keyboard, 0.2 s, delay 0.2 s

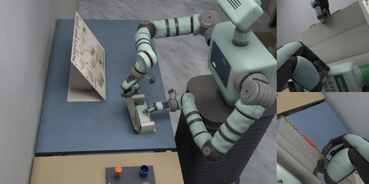R 40 987 962, 22 97 5, -95 22 -21, 0, tips 16 32 89, 18 50 91, 5 38 52. L 113 1092 965, -80 60 -3, 49 68 55, 0, tips 17 -37 68, 14 -44 106, 5 -37 63. Base. Camera 1147, 5 71 71, 100 -7 0

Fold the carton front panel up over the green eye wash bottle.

R> a30 f9 s6 l2 z14 thumb 0 -4 0 index -2 5 0 middle 0 -1 3 L> index 0 1 -1
